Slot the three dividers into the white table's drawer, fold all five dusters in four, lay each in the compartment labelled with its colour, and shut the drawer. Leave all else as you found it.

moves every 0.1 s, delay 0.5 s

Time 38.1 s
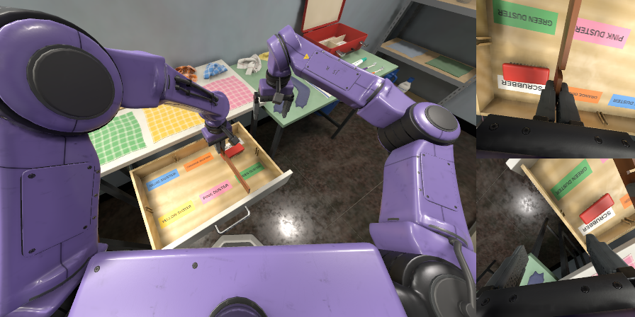C558 R530603358500600500400500492094e592562304 L483632341500600500415500447009e457521285

L500511500
L499511500
L500511500
L500512500
L500512500
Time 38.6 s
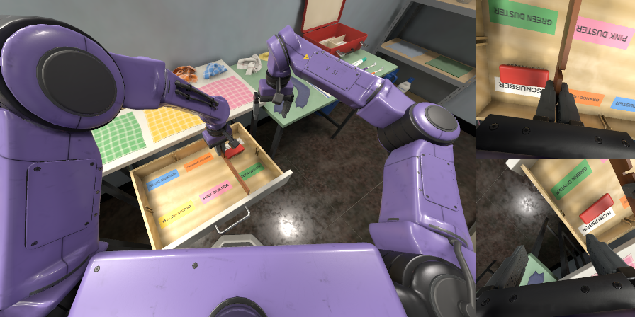C558 R530603358500600500400500492094e592562304 L483636341500600500415500447009e456523287

L500511500
L500511500
L500511500
L499510500
L499507500
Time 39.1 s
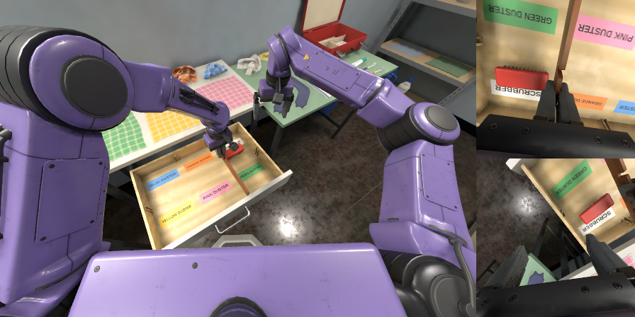C558 R530603358500600500400500492094e592562304 L483641341500600500415500447009e457525289

hold
hold
hold
hold
L501504500
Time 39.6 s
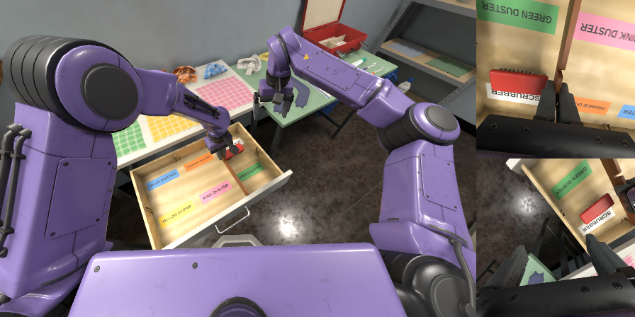C558 R530603358500600500400500492094e592562304 L483645341500600500415500447009e457528291

L501507500
L500511500
L500512501e497508506
L500512500e495509507
L500512500e493509508
L500511500
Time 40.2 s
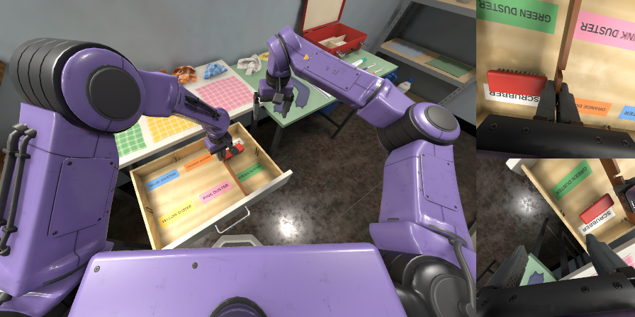C558 R530603358500600500400500492094e592562304 L483646341500600500415500447009e458529292

L500512500
L500512500
L500511500
L500508500
hold
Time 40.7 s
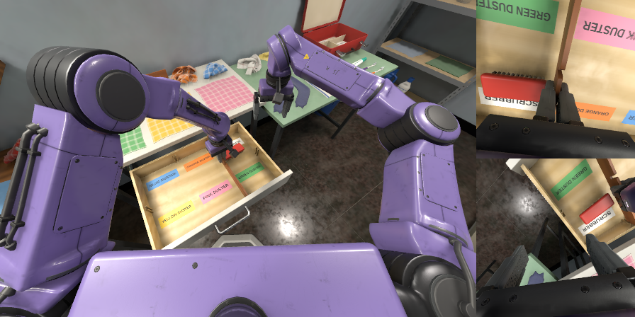C558 R530603358500600500400500492094e592562304 L483651341500600500415500447009e457532294

hold
hold
L500502500
L500500500499500500514
L500499500
